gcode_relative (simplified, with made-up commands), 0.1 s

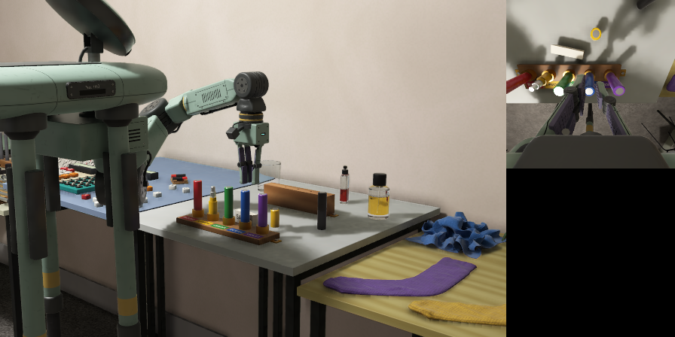R 516 -184 154, 0 0 -100, -9 -100 0, 18. Base. Camera -848 -1199 512, 79 58 -19, 60 -80 0

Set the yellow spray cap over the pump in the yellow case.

G91 G1 X18.8 Y-3.9 Z-11.5 A0.0 B0.0 C0.0 S41.2
